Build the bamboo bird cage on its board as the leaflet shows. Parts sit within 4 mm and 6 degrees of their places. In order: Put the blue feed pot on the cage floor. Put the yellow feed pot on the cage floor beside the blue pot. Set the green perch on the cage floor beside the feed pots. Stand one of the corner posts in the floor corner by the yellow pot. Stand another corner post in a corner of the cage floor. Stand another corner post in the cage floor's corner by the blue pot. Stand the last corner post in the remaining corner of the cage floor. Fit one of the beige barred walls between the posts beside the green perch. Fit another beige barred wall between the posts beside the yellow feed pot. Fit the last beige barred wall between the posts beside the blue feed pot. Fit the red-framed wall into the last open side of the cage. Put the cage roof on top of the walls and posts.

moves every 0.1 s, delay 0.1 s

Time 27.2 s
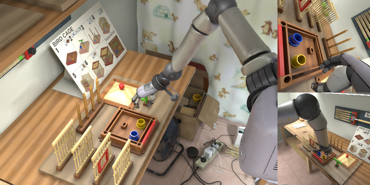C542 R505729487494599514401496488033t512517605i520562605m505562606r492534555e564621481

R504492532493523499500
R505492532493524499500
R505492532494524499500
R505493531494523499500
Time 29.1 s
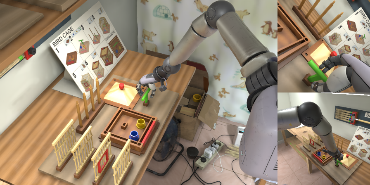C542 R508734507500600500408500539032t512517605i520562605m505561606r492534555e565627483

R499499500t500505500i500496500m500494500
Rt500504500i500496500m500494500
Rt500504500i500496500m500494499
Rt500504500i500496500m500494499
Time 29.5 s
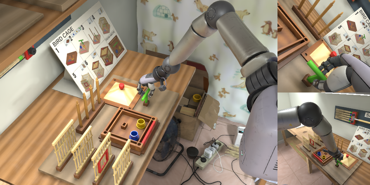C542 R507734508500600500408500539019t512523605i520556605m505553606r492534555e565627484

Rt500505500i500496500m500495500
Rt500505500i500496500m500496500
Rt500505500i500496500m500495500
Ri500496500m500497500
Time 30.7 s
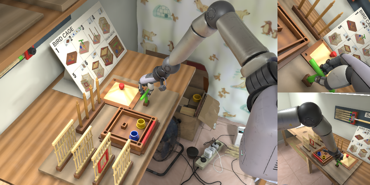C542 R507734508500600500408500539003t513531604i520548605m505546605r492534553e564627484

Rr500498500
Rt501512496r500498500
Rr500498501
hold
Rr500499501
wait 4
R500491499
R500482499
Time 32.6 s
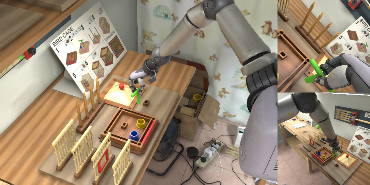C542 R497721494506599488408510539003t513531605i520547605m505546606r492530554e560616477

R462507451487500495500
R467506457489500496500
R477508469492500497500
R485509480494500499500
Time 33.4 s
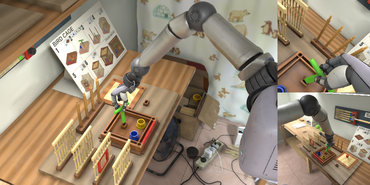C542 R483725476512595471409522536003t513531605i520547605m505546606r492530554e548623472

hold
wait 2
R501500499501498501500
R501500499501496502500
R501500498501494502500
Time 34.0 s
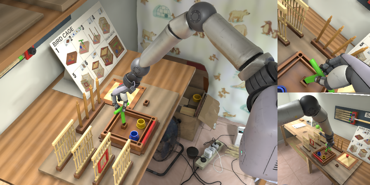C542 R483725476511595471409522535003t513531605i520547605m505546606r492530554e548623472

R501500498500494503500
R502501498500494503500
R502501498500494503500
R502501498501493503500
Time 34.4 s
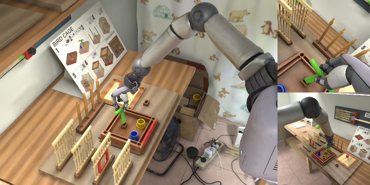C542 R483726475511595472406519529003t513531605i520547605m505546606r492530554e550624474

R501501498501493503500
R501502499
R501503499
R500503501
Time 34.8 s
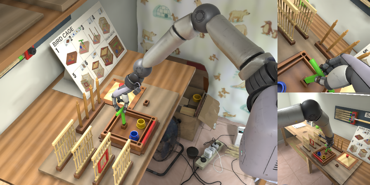C542 R483727475510596473404516523003t513531605i520547605m505546606r492530554e552626477

R499502503
R499501502502500500500
R500500499504500501500
R501499496505500502500
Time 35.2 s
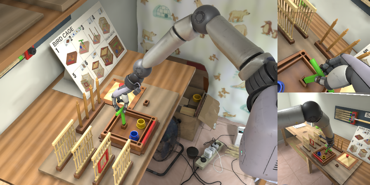C542 R483727476510596474404516523003t513531605i520547605m505546606r492530554e552628477

R502499495506500503500
R502499495507500503500
R502499494507500503500
R502500494507500502500
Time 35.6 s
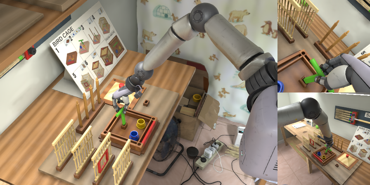C542 R483728475507598480404512524003t513531605i520547605m505546606r492530554e550625475

R502500494507500503500
R502500494507500503500
R502500494508500503500
R503500494508500503500
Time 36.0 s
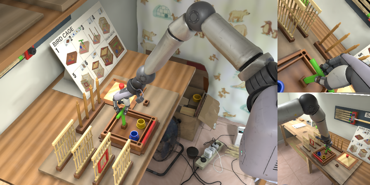C542 R484728474504599487403507524003t513531605i520547605m505546606r492530554e546621471

R503500494508500503500
R502501494507500503500
R503501494507500503500
R503501494507500502500
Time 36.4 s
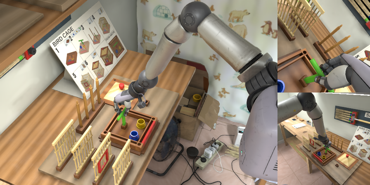C542 R484728473501600495403502525003t513531605i520547605m505546606r492530554e542619465

R503502494507500502500
R502503495
R501505497503500501500
R501506498
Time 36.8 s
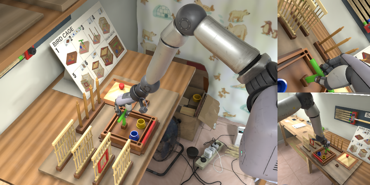C542 R485729471499600502403498525003t513531605i520547605m505546606r492530554e538618459

R501507498
R501505498
hold
hold
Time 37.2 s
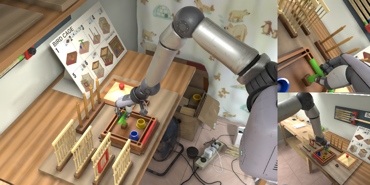C542 R485731471498600502403498525003t513531605i520547605m505546606r492530554e536619458

hold
Rt501511496i499495498m500494497r500499501
Rt500505499i500498500m500497499
R500499499t500499500i500501500m500501500r500500499
Rt500498500i500502500m500502500r500501499
Rt500497500i500503500m500503500
Rt500497500i500504500m500504500
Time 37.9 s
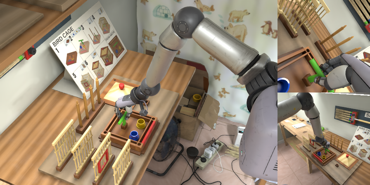C542 R485731471498600502403498525006t513529605i520548606m505547606r492530553e536620458

Rt500492500i500509500m500510500r500501501
Ri500507500r500502502
Rr500503502
Rt500498500
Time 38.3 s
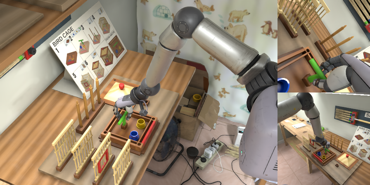C542 R485731471498600502403498525021t513523605i520556606m505556606r492531554e536620458

hold
Rr500501500
hold
hold
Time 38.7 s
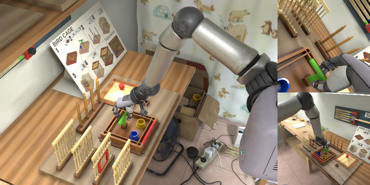C542 R485731471498600502403498525025t513520605i520557606m505558606r492533556e536620458

hold
R501493499
R501485499
R497473503
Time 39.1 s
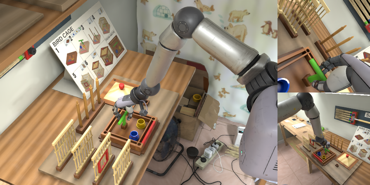C542 R485731471498600502403498525025t513520605i520557606m505558606r492534555e536619458

R492461509500501500500
R483456520500503500500
R474455531500505500500
R466457539499506500500
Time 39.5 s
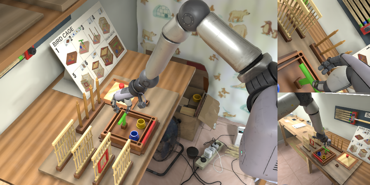C542 R483722473498600502403498526025t513520605i520557606m505558606r492534555e540613458

R462459543499506499500
R461460544499506499500
R462460545499506499500
R462459544500506500500
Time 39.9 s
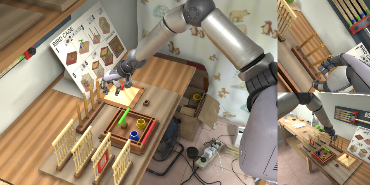C542 R472709486499600501405499532025t513520605i520557606m505558606r492534555e543612461

R462460545500506500500
R469481537500505500500
R478511526500504500500
R488538515
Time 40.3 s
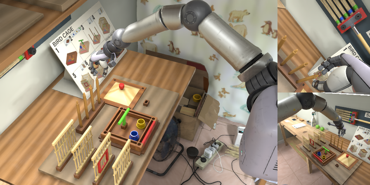C542 R460698499500600501407500537025t513520605i520557606m505558606r492534555e541618464

R494552506
R498549502
R500540499
R501525499
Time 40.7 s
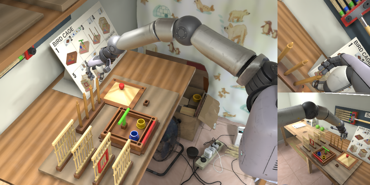C542 R457711503501600500408500539025t513520605i520557606m505558606r492534555e537632465

hold
hold
hold
R501499499
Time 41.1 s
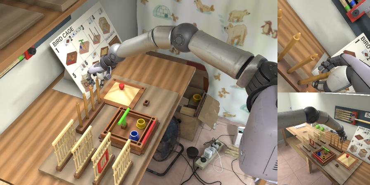C542 R457718503500600501408500539025t513520605i520557606m505558606r492534555e536637465

hold
Rt500503500i499497500m501497500
Rt500506500i499494500m501494500
Rt500506500i500494500m500494500
Rt500506500i500494500m500493500
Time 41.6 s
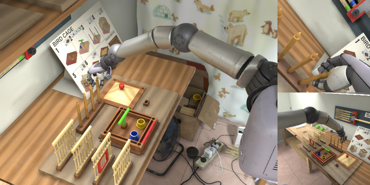C542 R457718503500600501408500539017t513524605i520554606m506554606r492534555e536637465

Rt500506499i500494499m500493499
Rt500506499i500494499m500493499
Rt500501500i500494500m500498499
hold
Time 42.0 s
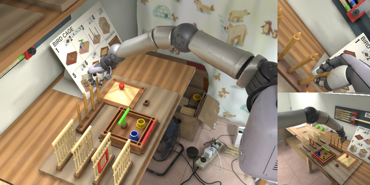C542 R457718503500600501408500539006t513528605i520546605m506548606r492534555e536637465

Rt500502499m500497499
Rt500508497i499499498m499495498r500500499
Rt501512496i499497498m499493497r500500497
Ri499498498
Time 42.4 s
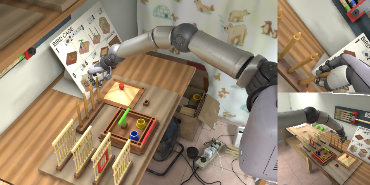C542 R457718503500600501408500539004t513529604i520544605m505548606r492534555e536637465

Rt500510497
Rr500500498
Rm500493497r500500498
Rt499509497r500500498
hold
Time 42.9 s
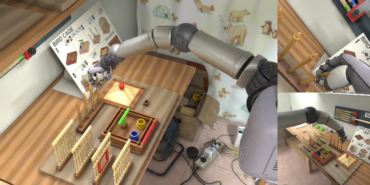C542 R457718503500600501408500539003t514530604i519544604m505548606r492534551e536637465

Rr500500498
hold
Rr500499501
Rm500494497
hold
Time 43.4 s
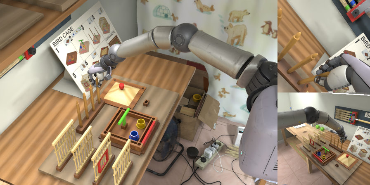C542 R457718503500600501408500539003t514530604i519544604m505548606r492533550e536637465

Rr500499501
Rr500499501
Rr500499501
Rm499495498r500499501
hold
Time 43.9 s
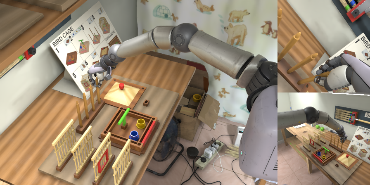C542 R457718503500600501408500539003t513530604i519544604m506548606r492532552e536637465

hold
hold
R501491499
R501481499
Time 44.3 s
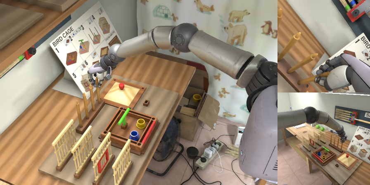C542 R457718503500600501408500539003t513530604i519544604m505548606r492531552e536637465

R503465498
R508454495
R523454488
R539462481
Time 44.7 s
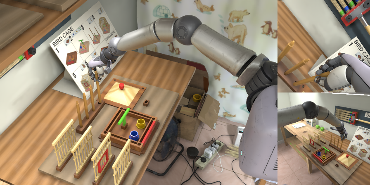C542 R458708503500600501408500539003t513531604i519544604m505548606r492531552e538630465

R554476475
R562486472
R566493470
R567495469
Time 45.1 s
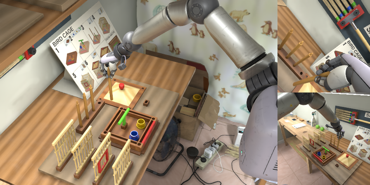C542 R473700496499600501408499539003t513531604i519544604m505548606r492531552e546611464

R568497469499500499500
R567497469
R567497469
R565498469
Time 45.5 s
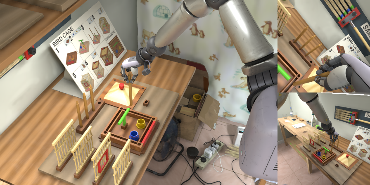C542 R493699487499600501408499539003t513531604i519544604m505548606r492531552e556598461

R559506471
R550515476
R534522483
R518523491
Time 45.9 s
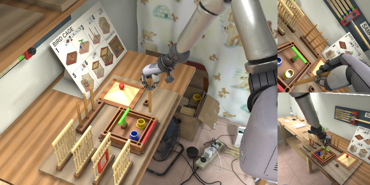C542 R511701479500600501408499539003t513531604i519544604m505548606r492531552e564591458

R507517496
hold
hold
hold
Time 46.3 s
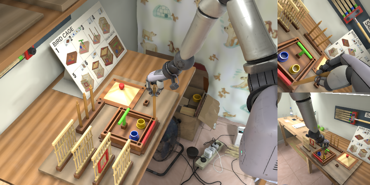C542 R514707478500600500408500539003t513531604i519544604m505548606r492531552e562594460

hold
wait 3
R499500498
hold
hold
